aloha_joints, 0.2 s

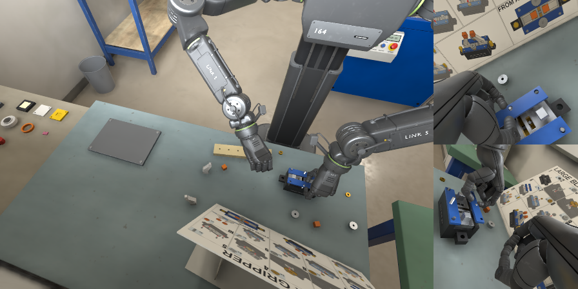R joints 93 50 -126 106 39 -11 52, 526 -133 80, 13 18 -97, 69 69 22, 0, tips 15 34 90, 17 43 91, 6 36 58, -9 35 51, -18 34 47. L joints 86 21 -113 90 62 -52 89, 531 6 52, -25 -20 -95, -97 -1 26, 6, tips 15 -26 90, 15 -51 91, 5 -38 53, -9 -36 47, -18 -35 43. Torso joints 787. Base. Camera 855 -162 677, -52 -17 -84, -30 95 -1
[1.504, 0.362, -1.974, 1.577, 1.087, -0.900, 1.558, 0.07, 0.015, -0.026, 0.090, 0.015, -0.051, 0.091, 0.005, -0.038, 0.053, -0.009, -0.036, 0.047, -0.018, -0.035, 0.043, 1.630, 0.869, -2.199, 1.842, 0.672, -0.191, 0.913, 0.00, 0.015, 0.034, 0.090, 0.017, 0.043, 0.091, 0.006, 0.036, 0.058, -0.009, 0.035, 0.051, -0.018, 0.034, 0.047, 0.787, 0.000, 0.000, 0.000]

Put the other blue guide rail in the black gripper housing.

[1.492, 0.358, -1.977, 1.568, 1.075, -0.893, 1.561, 0.00, 0.016, -0.032, 0.087, 0.016, -0.046, 0.090, 0.005, -0.038, 0.053, -0.009, -0.036, 0.047, -0.018, -0.034, 0.044, 1.630, 0.869, -2.199, 1.842, 0.672, -0.191, 0.913, 0.00, 0.014, 0.035, 0.089, 0.016, 0.042, 0.090, 0.005, 0.036, 0.058, -0.009, 0.035, 0.051, -0.018, 0.034, 0.047, 0.787, 0.000, 0.000, 0.000]
